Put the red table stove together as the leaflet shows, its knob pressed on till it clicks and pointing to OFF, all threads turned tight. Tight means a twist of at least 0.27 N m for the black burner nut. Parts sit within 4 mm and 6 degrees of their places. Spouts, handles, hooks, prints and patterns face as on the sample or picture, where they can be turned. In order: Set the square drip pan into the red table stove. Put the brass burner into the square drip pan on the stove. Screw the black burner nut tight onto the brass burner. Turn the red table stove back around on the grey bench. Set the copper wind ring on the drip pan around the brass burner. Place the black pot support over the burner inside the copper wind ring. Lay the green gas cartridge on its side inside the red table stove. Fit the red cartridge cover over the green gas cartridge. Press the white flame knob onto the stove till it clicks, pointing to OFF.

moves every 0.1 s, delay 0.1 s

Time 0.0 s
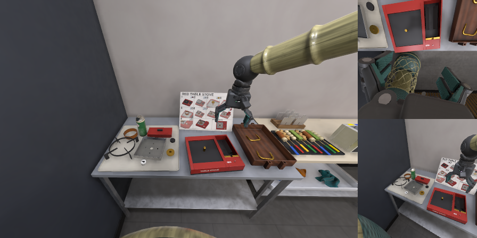C535 R557581362500600499595499469112e610473266 E518535

hold
B500500504
B500500515
B500500529
R498500501 B500500543
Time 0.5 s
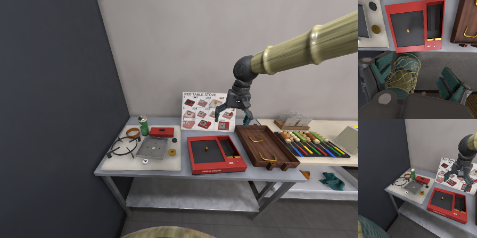C535 R557581362500600499595500469112e610473267 E518535

R497500501 B500500555
R498500501 B500500563
B500500569
R499500500 B500500572
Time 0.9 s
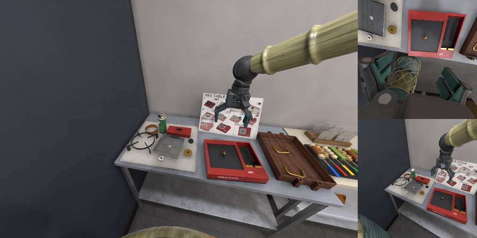C535 R557581362500600499595500469112e610473267 E518535

B500500571
B500500567
B500500561
B500500551
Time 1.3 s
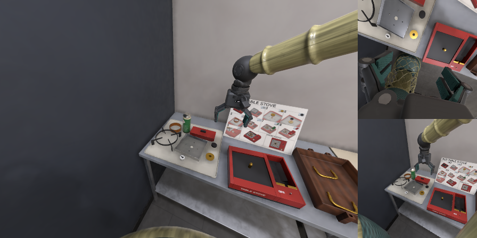C535 R557581362500600499595499469112e610473267 E518535

B500500540
R501499499 B500500526
B500500511
R502500499
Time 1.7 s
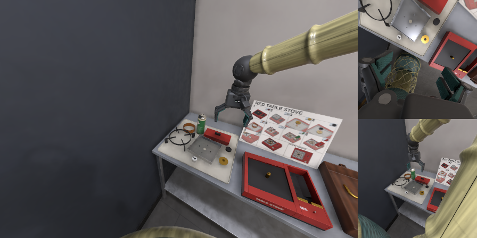C535 R557581362501600499595499469112e610473266 E518535

hold
hold
hold
hold
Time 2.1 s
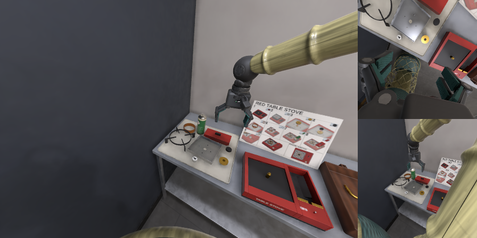C535 R557581362500600499595499469112e610473266 E518535

hold
E499501
E483508
E455523
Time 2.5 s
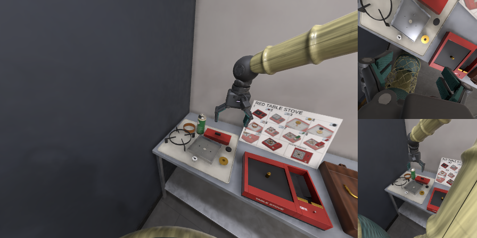C536 R552581364500600499596499473112e609473271 E516536

E422539
E398551
E391555
E405548
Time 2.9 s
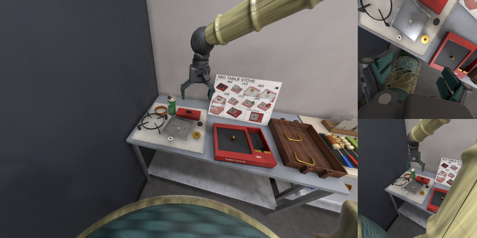C546 R500577377501600499600500509112e586469309 E495546

E437532
hold
hold
hold
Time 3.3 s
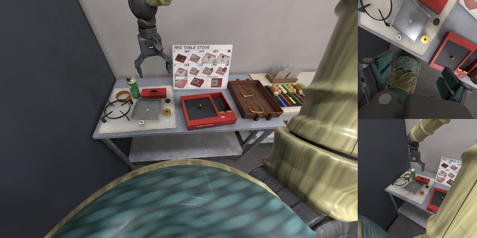C553 R469575375501600500595500530112e568467328 E483553

hold
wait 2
R499505503
R498512507500501500460
R495522513500502500460
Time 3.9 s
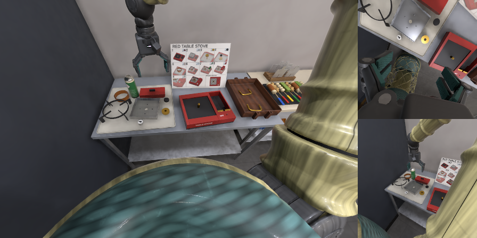C553 R468577376501600500595499530112e566468330 E483553

R493531519500504500460
R493541523500506500460e479516524
R493547526501507500460e477520526
R493551527501508500500e474521526
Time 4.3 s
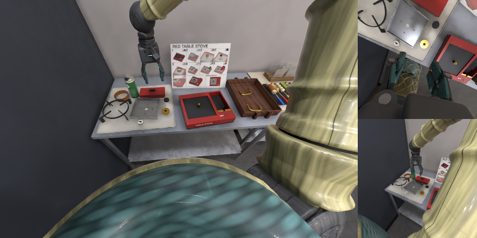C553 R466592385501600499597499523042e556474339 E483553

R492551525500509501500
R492552523501509501500
R494553522501508500500e473525523
R495553519501508500500e475528523
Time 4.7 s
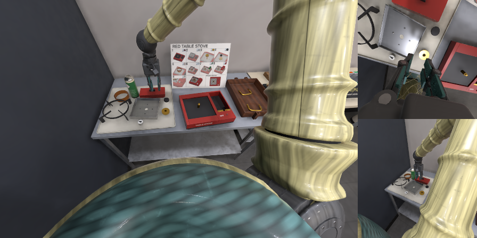C553 R462615396501600499599499510030e544485351 E483553

R495553517501508501500e476528521
R496549512501507501500e478525518
R497541508501505500500e481521514
R499529503
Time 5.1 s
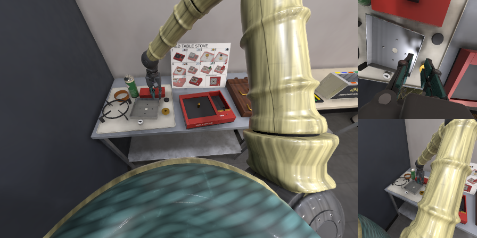C553 R460637402500600499600500500030e534497359 E483553

R500517501
R500507500
hold
hold
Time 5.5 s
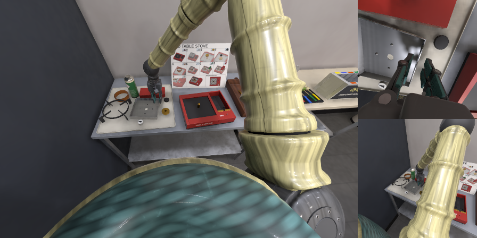C553 R460644403500600500600500499030e532499360 E483553

hold
R501505499500501501500
R502512498500502501500
R502519498
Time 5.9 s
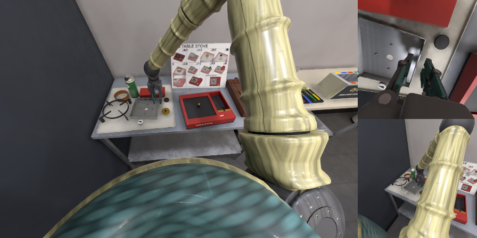C553 R461646403500600500600500497030e532500361 E483553

R501523498
R500519499
R500512499
hold
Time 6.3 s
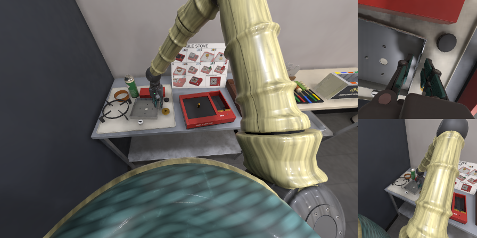C553 R461655402500600500600500497030e528504363 E483553

R500501500
R500500500500501500470
hold
hold
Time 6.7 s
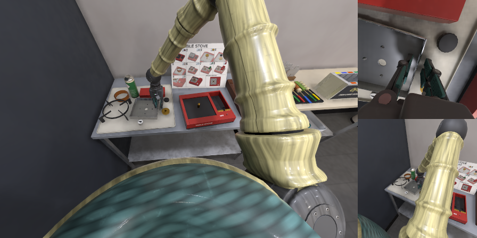C553 R461655402500600500600500496014e528504363 E483553

hold
R499499500
Re503501501
hold
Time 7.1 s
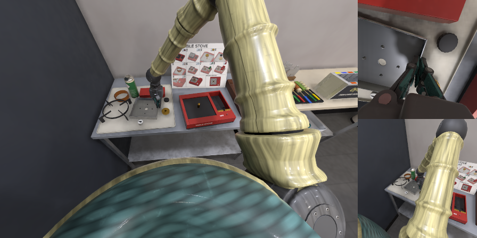C553 R461655402500600500600500496003e529505363 E483553

hold
hold
hold
R500492500
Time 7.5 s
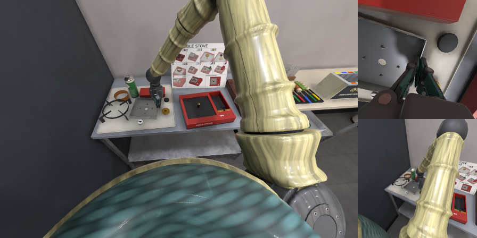C553 R461655402500600500600500496003e529505363 E483553

R501484500
R501472499
R505462499500499501500
R520459499500498502500e536477489
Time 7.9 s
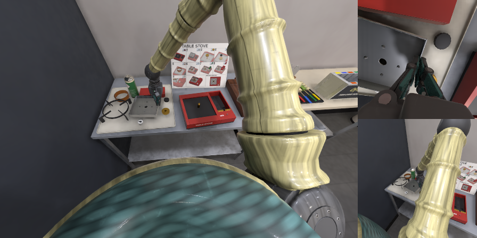C553 R462644402501600500600499497003e532498359 E483553

R536463498500498502500e550479490
R549471499499497502500
R556476499499496501500
R559481499500496501500
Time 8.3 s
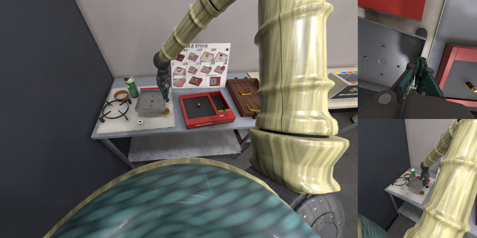C553 R482631402500600500600500502003e554489353 E483553

R560485499500495501500e559493487
R561489499499495501500e561498487
R562492499499496501500e559500485
R562493498499496501500e558502482
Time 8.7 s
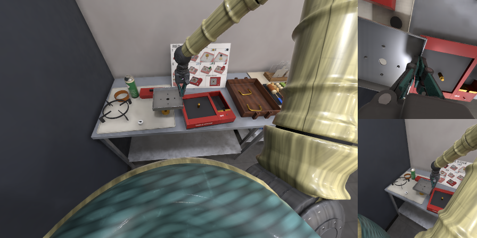C553 R508626402499600500600500510003e578486347 E483553

R561494498500496501500e557505481
R562497498500496500500e556508480
R561501499499496500500e553510481
R555504499499497501500e547512482
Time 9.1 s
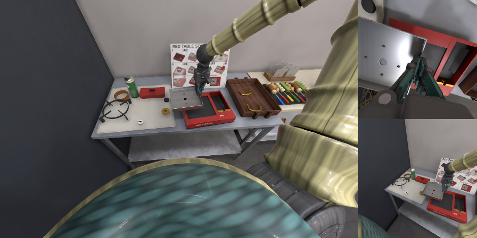C553 R538625401499600500598501518003e601488338 E483553

R547506499500498501500e539512484
R532508498
R517508499
R507505500499500500500
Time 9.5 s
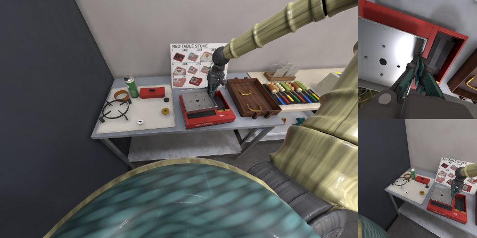C553 R550628401499600501598501519003e612491334 E483553

R501501500
hold
hold
R500498499499500502500
